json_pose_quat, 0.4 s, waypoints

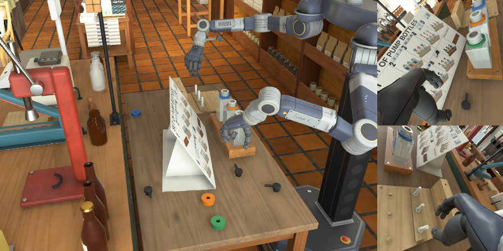R 528 -454 131, 0 0 -100, 64 77 0, 26, tips 15 27 124, 24 67 125, 6 68 125, -10 40 66, -22 39 60. L 536 217 145, 0 0 -100, -64 77 0, 57, tips 15 -11 124, 24 -83 126, 7 -83 126, -10 -40 66, -21 -39 60. Base. Camera 907 1217 861, -17 -84 -52, -98 21 -2
{"right": {"position": [0.528, -0.454, 0.131], "rotation": [0.001, 0.340, 0.940, 0.001], "gripper": 0.026, "thumb": [0.015, 0.027, 0.124], "index": [0.024, 0.067, 0.125], "middle": [0.006, 0.068, 0.125], "ring": [-0.010, 0.040, 0.066], "little": [-0.022, 0.039, 0.060]}, "left": {"position": [0.536, 0.217, 0.145], "rotation": [0.002, 0.340, -0.940, 0.002], "gripper": 0.057, "thumb": [0.015, -0.011, 0.124], "index": [0.024, -0.083, 0.126], "middle": [0.007, -0.083, 0.126], "ring": [-0.010, -0.040, 0.066], "little": [-0.021, -0.039, 0.060]}, "base": [0.000, 0.000, 0.000]}

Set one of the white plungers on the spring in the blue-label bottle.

{"right": {"position": [0.528, -0.456, 0.055], "rotation": [0.001, 0.341, 0.940, 0.000], "gripper": 0.027, "thumb": [0.015, 0.025, 0.124], "index": [0.024, 0.068, 0.125], "middle": [0.007, 0.068, 0.125]}, "left": {"rotation": [0.003, 0.340, -0.940, 0.002], "gripper": 0.058, "thumb": [0.015, -0.010, 0.124], "little": [-0.022, -0.040, 0.059]}}
